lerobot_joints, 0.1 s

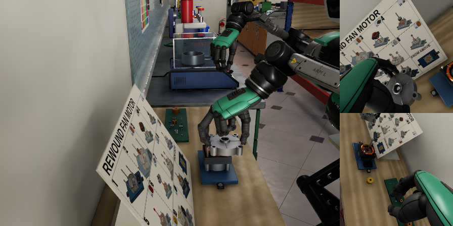R joints 112 90 -72 121 113 -79 -9, 402 -285 1094, 0 0 -100, 71 70 0, 15, tips 15 32 125, 23 62 125, 7 62 125, -10 40 66, -22 39 59. L joints 121 59 -94 129 72 -81 72, 465 142 1031, 2 -2 -100, -100 0 -2, 67, tips 15 -6 124, 24 -88 125, 6 -89 125, -11 -42 56, -22 -42 51. Torso joints 211. Base. Camera 573 762 1363, 3 -92 -39, -100 -2 -3
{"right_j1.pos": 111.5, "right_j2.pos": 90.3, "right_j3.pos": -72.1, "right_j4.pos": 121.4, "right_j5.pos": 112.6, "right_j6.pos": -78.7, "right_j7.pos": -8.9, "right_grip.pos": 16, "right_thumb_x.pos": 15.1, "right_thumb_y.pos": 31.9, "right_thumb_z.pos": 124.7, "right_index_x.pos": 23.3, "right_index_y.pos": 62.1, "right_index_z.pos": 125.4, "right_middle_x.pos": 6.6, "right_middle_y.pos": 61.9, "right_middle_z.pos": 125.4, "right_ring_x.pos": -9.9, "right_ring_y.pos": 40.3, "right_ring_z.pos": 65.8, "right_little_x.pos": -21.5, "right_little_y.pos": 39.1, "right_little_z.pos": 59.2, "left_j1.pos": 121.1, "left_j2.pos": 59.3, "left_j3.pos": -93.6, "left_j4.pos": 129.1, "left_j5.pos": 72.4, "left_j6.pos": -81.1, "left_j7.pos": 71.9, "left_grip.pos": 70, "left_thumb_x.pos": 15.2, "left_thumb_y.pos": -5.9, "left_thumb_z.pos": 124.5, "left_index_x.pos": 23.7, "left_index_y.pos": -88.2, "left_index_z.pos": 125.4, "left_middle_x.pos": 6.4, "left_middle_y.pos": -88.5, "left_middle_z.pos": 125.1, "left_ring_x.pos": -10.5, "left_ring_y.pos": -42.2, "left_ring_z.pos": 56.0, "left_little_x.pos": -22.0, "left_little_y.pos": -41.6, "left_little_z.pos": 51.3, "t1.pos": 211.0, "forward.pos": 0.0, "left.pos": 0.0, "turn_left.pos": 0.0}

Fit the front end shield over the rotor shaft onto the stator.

{"right_j1.pos": 111.6, "right_j2.pos": 90.3, "right_j3.pos": -72.0, "right_j4.pos": 121.4, "right_j5.pos": 112.7, "right_j6.pos": -78.7, "right_j7.pos": -9.0, "right_grip.pos": 16, "right_thumb_x.pos": 15.2, "right_thumb_y.pos": 32.4, "right_thumb_z.pos": 124.7, "right_index_x.pos": 23.8, "right_index_y.pos": 61.7, "right_index_z.pos": 125.4, "right_middle_x.pos": 6.6, "right_middle_y.pos": 61.7, "right_middle_z.pos": 125.4, "right_ring_x.pos": -9.9, "right_ring_y.pos": 40.6, "right_ring_z.pos": 65.0, "right_little_x.pos": -21.2, "right_little_y.pos": 39.0, "right_little_z.pos": 58.8, "left_j1.pos": 121.7, "left_j2.pos": 47.6, "left_j3.pos": -93.3, "left_j4.pos": 125.7, "left_j5.pos": 72.6, "left_j6.pos": -83.9, "left_j7.pos": 80.2, "left_grip.pos": 55, "left_thumb_x.pos": 16.2, "left_thumb_y.pos": -23.3, "left_thumb_z.pos": 123.4, "left_index_x.pos": 22.8, "left_index_y.pos": -79.3, "left_index_z.pos": 125.5, "left_middle_x.pos": 6.4, "left_middle_y.pos": -79.1, "left_middle_z.pos": 124.2, "left_ring_x.pos": -10.7, "left_ring_y.pos": -42.5, "left_ring_z.pos": 55.6, "left_little_x.pos": -21.3, "left_little_y.pos": -40.7, "left_little_z.pos": 52.0, "t1.pos": 210.5, "forward.pos": 0.1, "left.pos": -0.1, "turn_left.pos": 0.0}
